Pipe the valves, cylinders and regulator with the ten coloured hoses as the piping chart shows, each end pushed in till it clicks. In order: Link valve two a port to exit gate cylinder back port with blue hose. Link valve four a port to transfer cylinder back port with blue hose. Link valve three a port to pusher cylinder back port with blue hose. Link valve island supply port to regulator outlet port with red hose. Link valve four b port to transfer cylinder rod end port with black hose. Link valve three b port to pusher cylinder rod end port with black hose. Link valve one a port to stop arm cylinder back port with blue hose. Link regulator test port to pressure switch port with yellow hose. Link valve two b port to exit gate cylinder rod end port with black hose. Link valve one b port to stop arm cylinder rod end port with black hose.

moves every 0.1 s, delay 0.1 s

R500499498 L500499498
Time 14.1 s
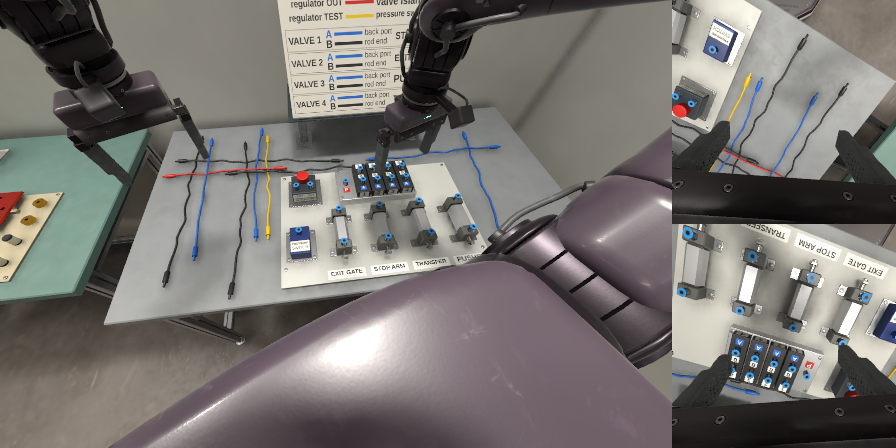C558 R535591348500600500414500449110e592501301 L430572324500600500414500449110e416496248 E469558

R500497498 L500498498
R500493498e498493502 L500493498e501495502
R500486499e498486503 L499487498e501488502
R500480499e498480503 L499481498e501482502
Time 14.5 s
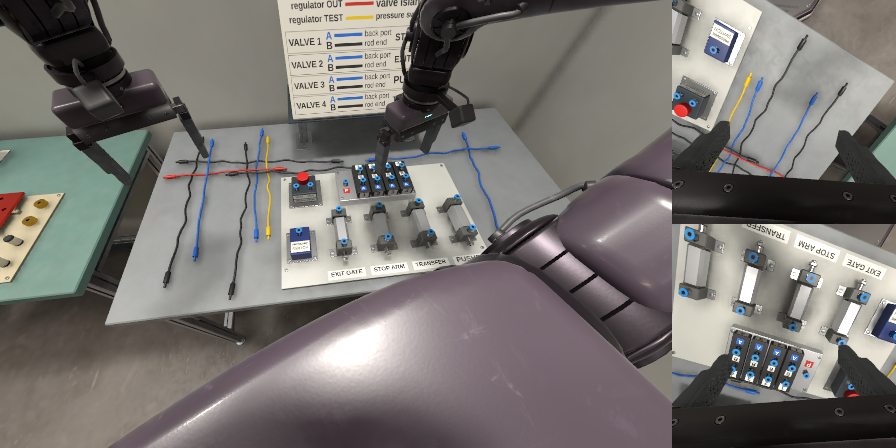C558 R535590348500600500414500449110e592502301 L430572324500600500414500449110e416497248 E469558

R499476498e497478501 L500477498e502480502
R499473498e497477500 L500473498e504479502
R500476498e498478501 L500476498e503480502
R500479499e498479502 L500479499e502480503
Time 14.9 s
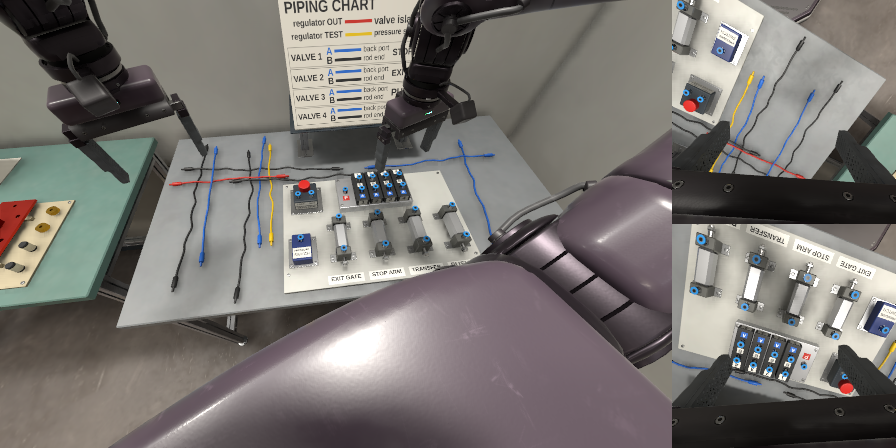C558 R535589348500600500414500449110e592502301 L430570324500600500414500449110e416496248 E469558

R500480499e498479502 L499480499e501481503
R500479499e498479502 L499479499e501481502
R500478498e498479502 L500479498e501481502
R500478498e498479502 L500479498e501480502
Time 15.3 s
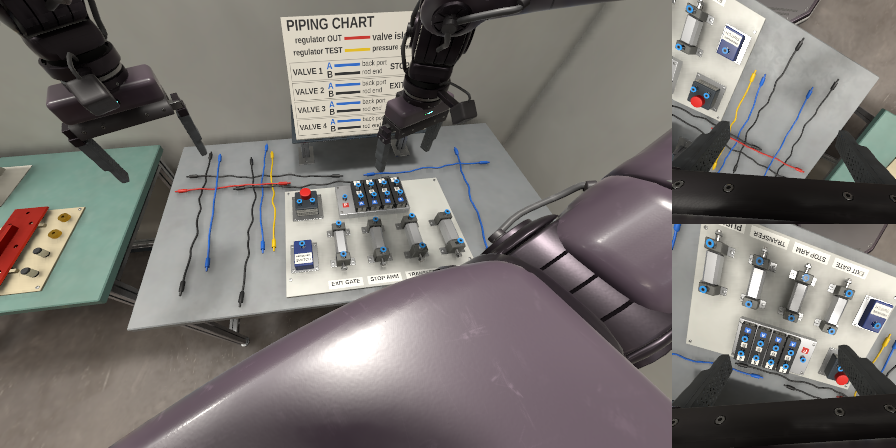C558 R535589348500600500414500449110e592501300 L430571324500600500414500449110e416496248 E469558

R500479498e498479502 L499480498e501480502
R500480498e498479502 L499479498e501481502
R499480498e497479502 L500479498e501481503
R499479498e498479502 L500480498e501481503
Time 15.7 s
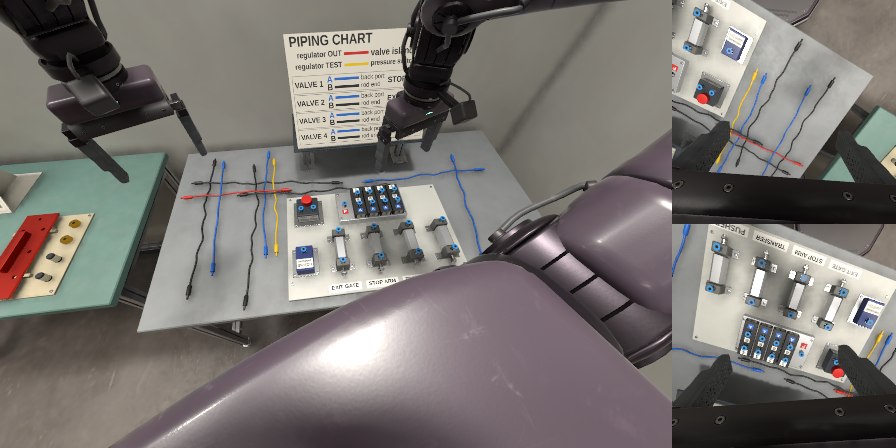C558 R535589348500600500414500449110e592502301 L430571324500600500414500449110e416496248 E469558

R500479498e498479502 L500480498e501481503
R500482498e498480503 L500482498e500482503
R500487498e498483505 L500487498e499485503
R500493498 Le499493503
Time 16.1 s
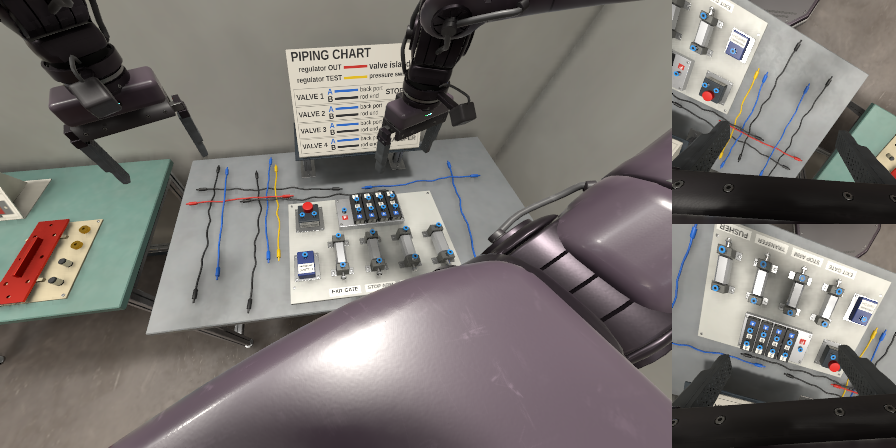C558 R535590348500600500414500449110e592502301 L430572324500600500414500449110e416497248 E469558

L499499498
hold
hold
hold
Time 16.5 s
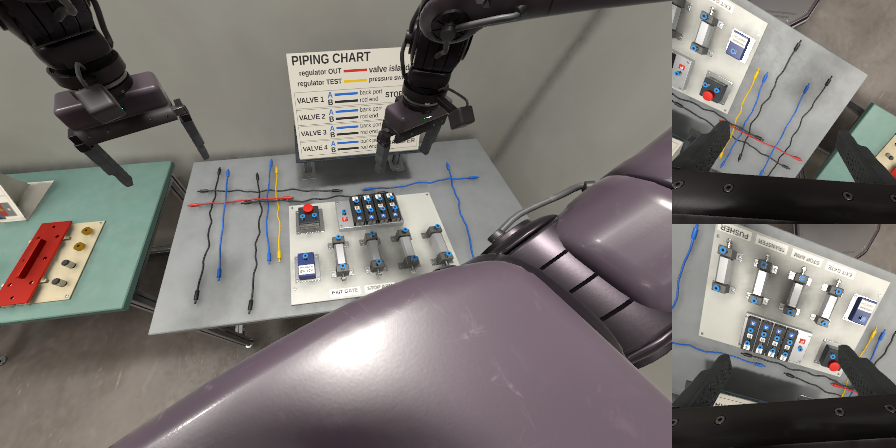C558 R535591348500600500414500449110e592501301 L430573324500600500414500449110e416496248 E469558

hold
hold
L500500498500502500500
L501502499500505499500
L502504499501507499500
